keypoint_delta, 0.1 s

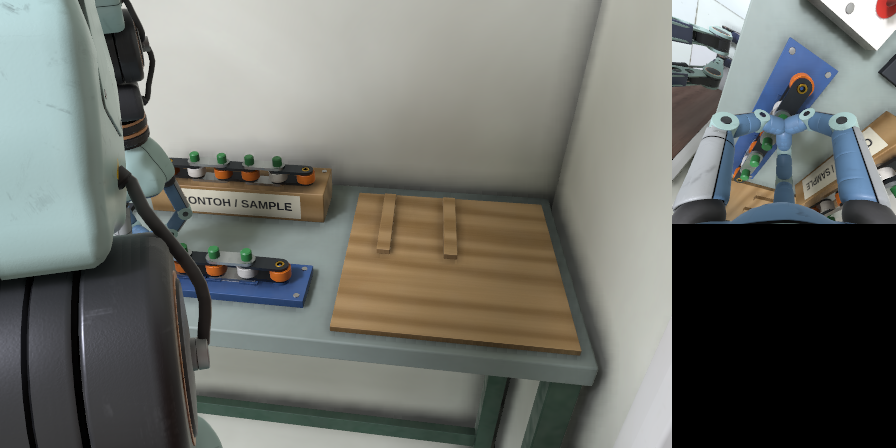R -244 426 575, -1 100 1, 15 -1 99, 0, tips 0 -6 129, 6 4 130, -6 4 129. Base. Camera 1326, -1 57 82, 100 1 0

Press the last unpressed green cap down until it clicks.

R501511501499500490501500503t500514492i481489486m517490487 B500500500
